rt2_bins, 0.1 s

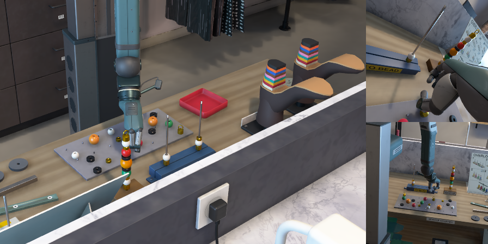R 566 -187 43, 7 5 -100, 88 -47 4, 12, tips 17 28 107, 17 66 107, 6 44 74. Base. Camera 1838 -828 1048, -72 44 -54, 50 86 4

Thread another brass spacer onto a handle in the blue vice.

0 123 113 127 118 134 136 223 128 128 128 128 128 128 128 128 128 128 128 128
